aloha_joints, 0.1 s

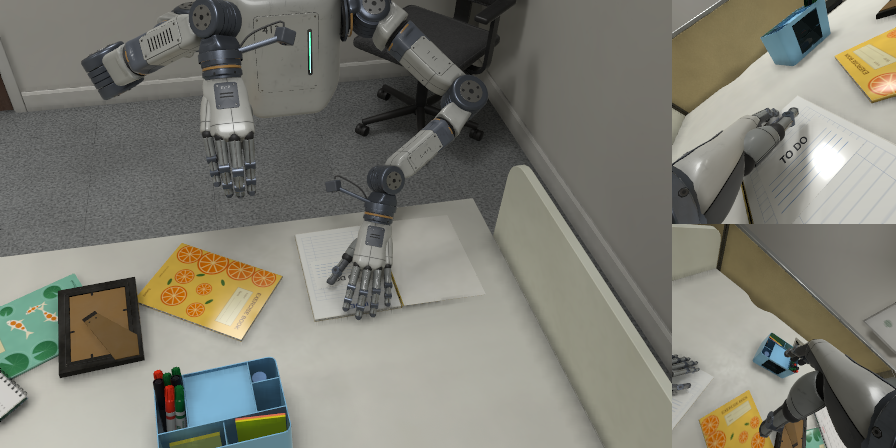R joints 99 35 -63 91 -113 100 -131, 516 -127 1113, 0 0 -100, 100 0 0, 96, tips 15 -12 123, 21 106 124, 4 106 125, -13 107 122, -28 104 102. L joints 51 44 -83 100 27 -42 62, 476 76 743, 5 -17 -98, -95 28 -9, 35, tips 68 -88 87, 32 -133 107, 5 -143 112, -21 -134 108, -47 -113 94. Torso joints 524. Camera 1342 -150 1760, -71 15 -69, 19 98 1
[0.899, 0.760, -1.440, 1.743, 0.464, -0.738, 1.084, 0.36, 0.068, -0.088, 0.087, 0.032, -0.133, 0.107, 0.005, -0.143, 0.112, -0.021, -0.134, 0.108, -0.047, -0.113, 0.094, 1.727, 0.611, -1.101, 1.597, -1.967, 1.740, -2.284, 1.00, 0.015, -0.012, 0.123, 0.021, 0.106, 0.124, 0.004, 0.106, 0.125, -0.013, 0.107, 0.122, -0.028, 0.104, 0.102, 0.524]

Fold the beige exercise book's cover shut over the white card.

[0.819, 0.831, -1.432, 1.912, 0.337, -0.807, 1.182, 0.36, 0.068, -0.088, 0.086, 0.032, -0.133, 0.107, 0.005, -0.142, 0.114, -0.021, -0.133, 0.108, -0.047, -0.113, 0.094, 1.726, 0.611, -1.102, 1.597, -1.967, 1.740, -2.284, 1.00, 0.015, -0.012, 0.123, 0.021, 0.106, 0.124, 0.004, 0.106, 0.125, -0.013, 0.107, 0.122, -0.028, 0.104, 0.102, 0.524]
